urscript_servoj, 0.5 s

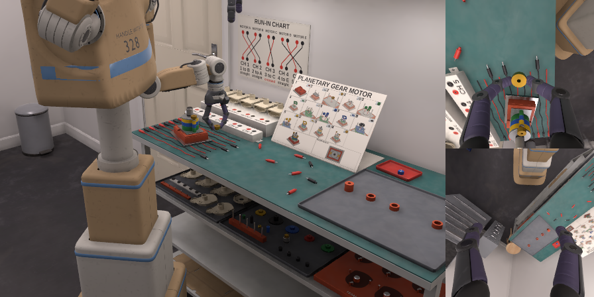R joints 154 -8 -141 68 -74 79 55, 385 -140 638, 0 0 -100, 0 100 0, 126, tips 0 -74 146, 0 74 147. L joints -6 -3 33 108 5 -102 4, 241 435 125, 0 0 -100, -74 -67 0, 20, tips 0 17 145, 0 -19 146. Torso joints 711. Base. Camera 529 -1328 809, -14 91 -40, 99 14 -1
servoj([2.6830, -0.1395, -2.4633, 1.1803, -1.2911, 1.3801, 0.9548]) # right
rq_move(0) # right
set_thumb([0.000, -0.074, 0.146]) # right
set_index([0.000, 0.074, 0.147]) # right
servoj([-0.0975, -0.0441, 0.5738, 1.8929, 0.0822, -1.7812, 0.0775]) # left
rq_move(215) # left
set_thumb([0.000, 0.017, 0.145]) # left
set_index([0.000, -0.019, 0.146]) # left
set_torso([0.711])
set_base([0.000, 0.000, 0.0000])

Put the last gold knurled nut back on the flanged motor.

servoj([-0.0722, 0.0366, 0.9737, 1.9089, 0.2442, -1.8993, 0.0343]) # left
rq_move(245) # left
set_thumb([0.000, 0.003, 0.139]) # left
set_index([0.000, 0.002, 0.137]) # left
set_base([0.000, 0.000, 0.0002])
